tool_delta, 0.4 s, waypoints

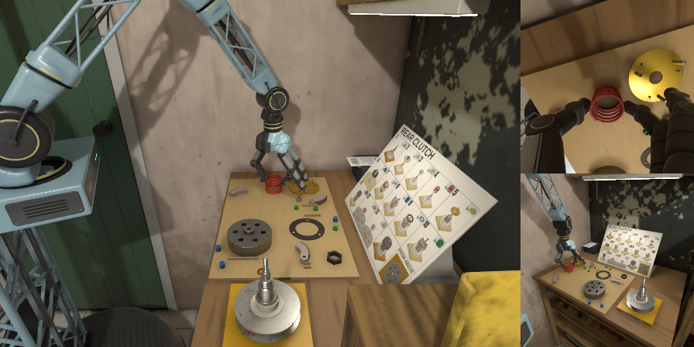R 30 510 955, 1 100 1, 94 0 -34, 54, tips 0 -40 176, 30 102 173, 0 37 178, -30 106 171. Camera 570, -2 46 89, 100 4 0

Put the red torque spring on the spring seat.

R474508454500500501485t500512498i500497502m500481496r500501499
